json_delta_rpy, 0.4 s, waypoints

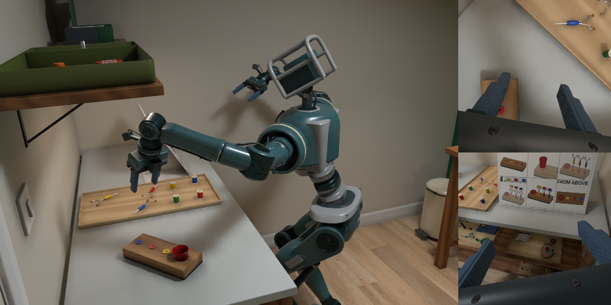R 447 -269 1109, 43 80 -42, 90 -41 16, 110. L 328 624 1037, 35 -7 -94, -26 -97 -2, 64. Base. Camera -425 1421 1536, 46 -81 -36, -88 -48 -4

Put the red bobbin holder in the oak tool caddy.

{"right": {"position": {"x": 0.1, "y": 0.1, "z": -0.1}}, "left": {"position": {"x": 0.3, "y": -0.2, "z": -0.4}, "rotation": {"roll": -0.7, "pitch": 0.3, "yaw": -0.1}}, "base": {"forward": 10.6, "left": -12.5, "turn_left": -10.9}}
